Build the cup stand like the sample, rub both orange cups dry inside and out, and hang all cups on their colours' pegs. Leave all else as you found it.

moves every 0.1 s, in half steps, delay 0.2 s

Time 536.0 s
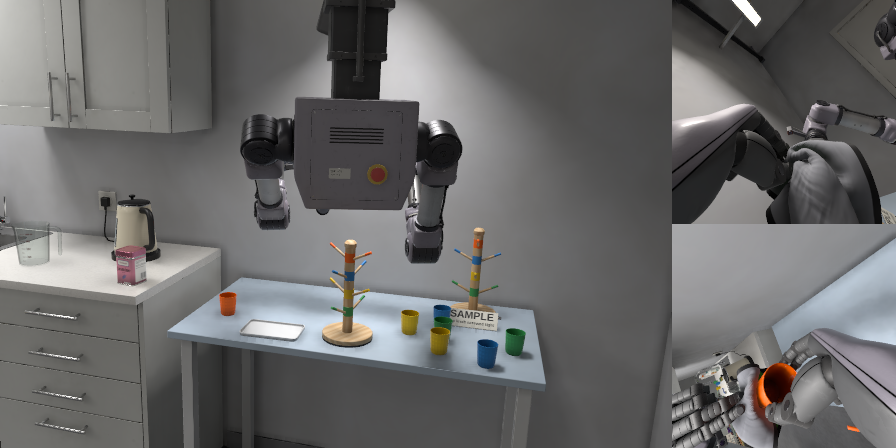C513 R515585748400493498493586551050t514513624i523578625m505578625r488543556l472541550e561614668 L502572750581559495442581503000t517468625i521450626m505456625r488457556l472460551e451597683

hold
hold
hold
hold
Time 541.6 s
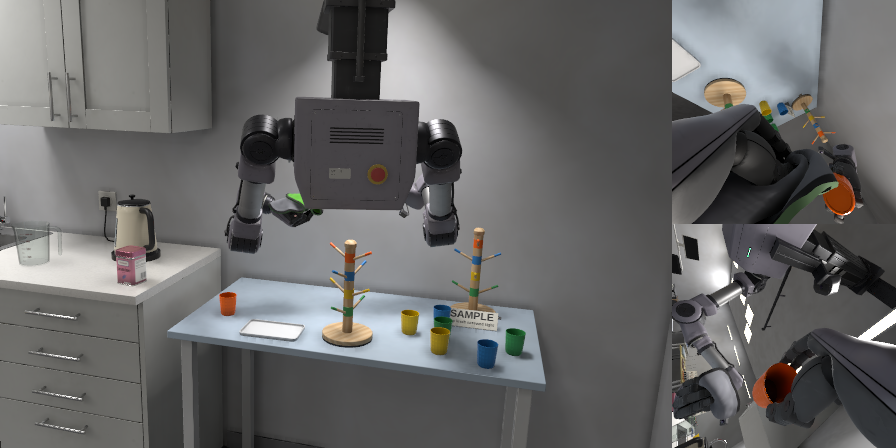C513 R515582748402513515480425437049t514514624i523578625m505578625r488543556l472541550e575605681 L475605740593464496464407505000t514467625i521450626m505455625r488457556l472460551e428612659

R500474500t504529494 L429544427559512510500
R500480500 L425544432560516511500
R500486500 L422544439559518514500
L418540448558522512500
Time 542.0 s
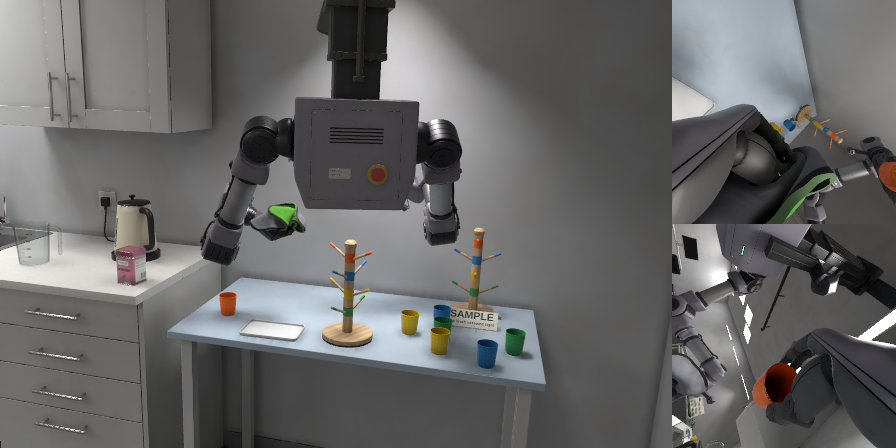C513 R515576748402513515481425437049t514514624i523578625m505578625r488543556l472541550e576604682 L461615724594476477469410469000t515467625i521450626m505455625r488457556l472460551e413612642

L413538454556524513500
L406536461558526515500
L399532466558526515500
L398524471556526516500
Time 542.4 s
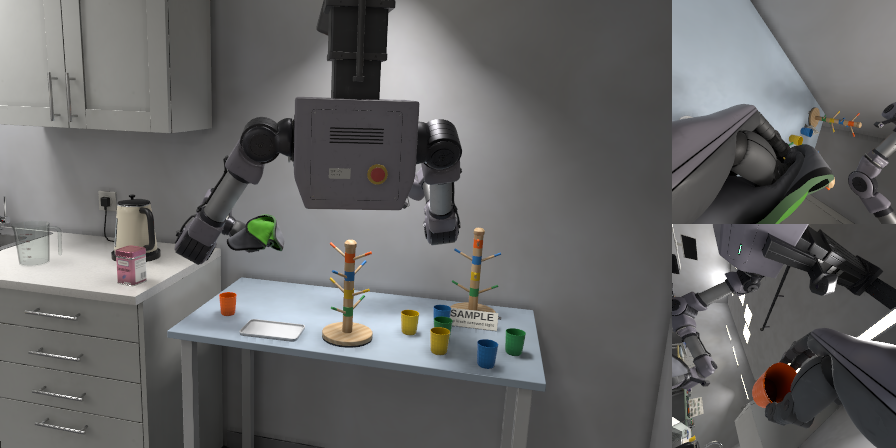C513 R515575748402513515481425437049t515513624i523578625m505578625r488543556l472541550e576604682 L443624713590499457470426439000t515467625i521450626m505455625r488457556l472460551e399606635

L392518473556528516500
L392510477556528516500
L391502480556528516500
L394492483554530517500
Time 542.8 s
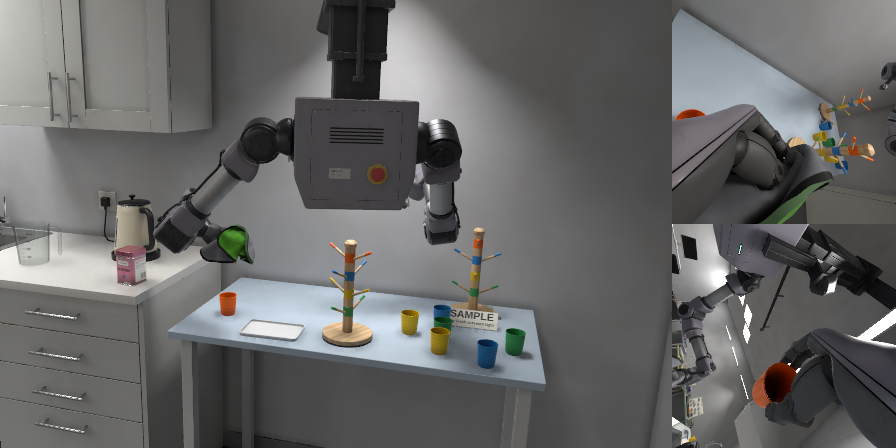C513 R515575748402512515481425437049t515513624i523578625m505578625r488543556l472541550e576604682 L421630706579528446464451421000t516467625i521449626m505455625r488457556l472460551e388597632

L398484486552532518500
L404476488552532518500
L412472490551532519500
L425468491545530518500
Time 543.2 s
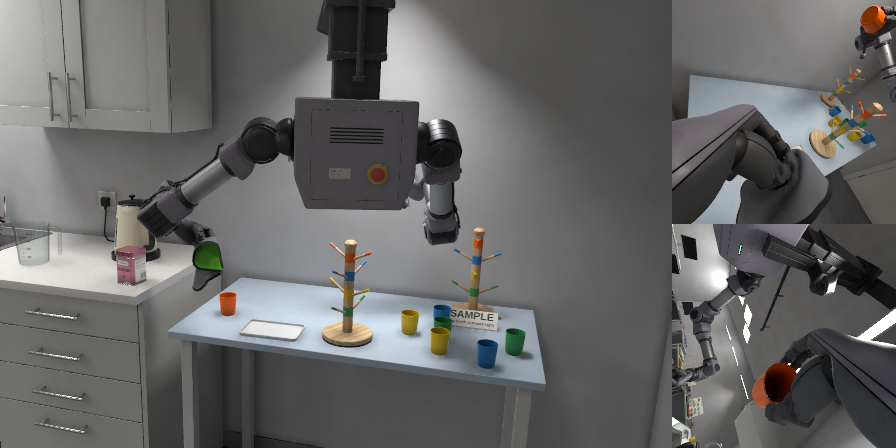C513 R515575748402512515481425437049t515513624i523578625m505578625r488543556l472541550e576604682 L399629703563558448451478416000t516467625i521449626m505455625r488457556l472460551e379586631

Rt502529494 L442470495537526517500
L462478496526520511500
L476484496517514508500
hold
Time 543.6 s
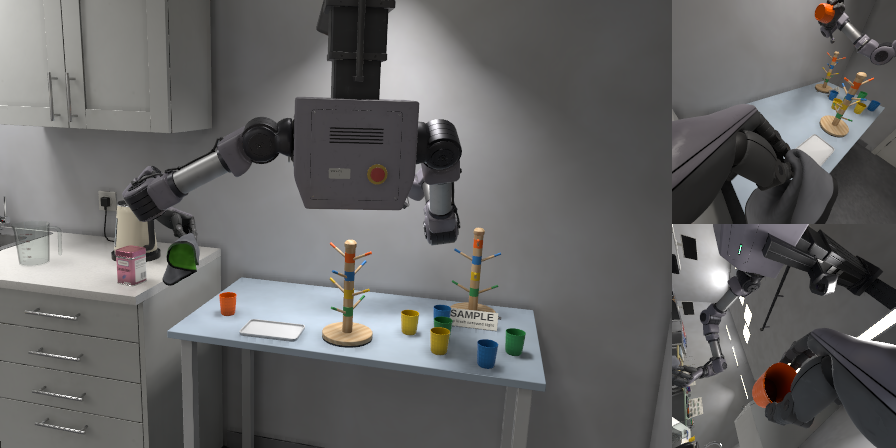C513 R515575748402512515481425437049t515513624i523578625m505578625r488543556l472541550e576604682 L383624702544580459436496423000t516467625i521450626m505455625r488457556l472460551e374577630

L497496499
hold
hold
hold
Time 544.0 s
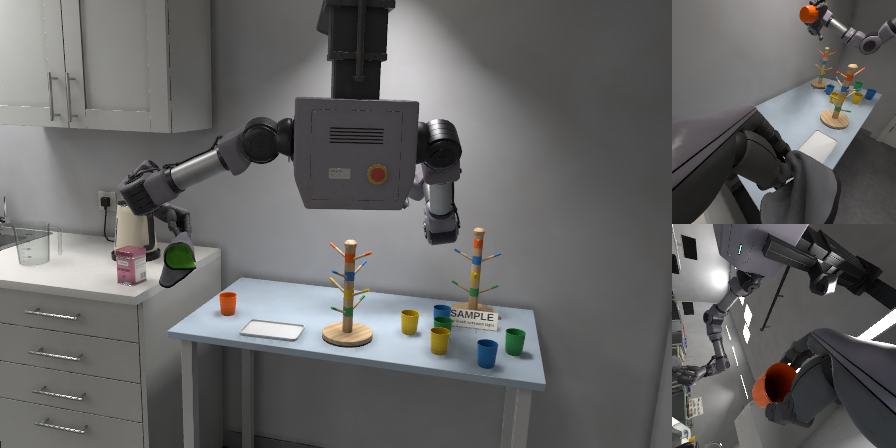C513 R515575748402512515481425437049t515513624i523578625m505578625r488543556l472541550e576604682 L381622701541583461433498426000t516467625i521450626m505455625r488457556l472460551e373575629

B500495497
B501487492
B501476485
R504498502 B501467479
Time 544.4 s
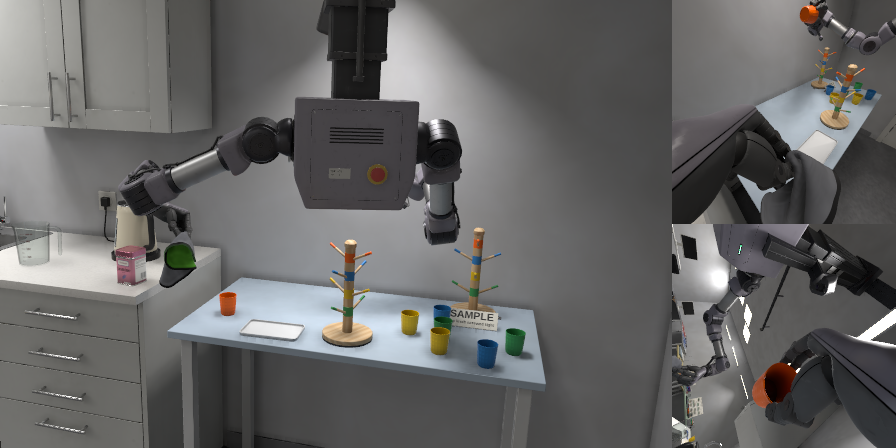C513 R516575748402512515481425437049t515513624i523578625m505578625r488543556l472541550e579604682 L382622702540583461433498426000t516467625i521450626m505455625r488457556l472460551e375575631

B501458474
B501450469
B501442464
B501437461
